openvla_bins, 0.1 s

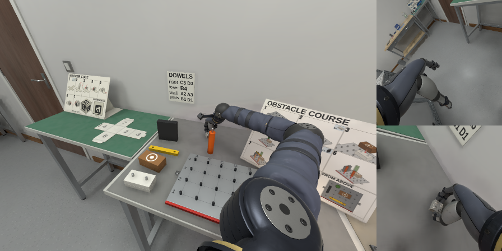R 123 48 840, 0 86 52, -21 -51 84, 32, tips 16 25 123, 23 73 125, 6 73 125, -10 40 65, -21 39 59. L -510 295 75, 0 86 52, 82 29 -48, 96, tips 15 12 123, 23 -106 124, 6 -106 125, -10 -40 67, -21 -39 60. Base. Head -56 31. Camera 499, 0 -86 -52

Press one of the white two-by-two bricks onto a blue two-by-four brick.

128 128 128 128 128 128 110 128 128 128 128 128 128 128 128 128 128 128 128 128 128 128 128 128 128 128 128 128 255 128 128 128 128 128 128 128 128 128 128 128 128 128 128 128 128 128 128 128 128
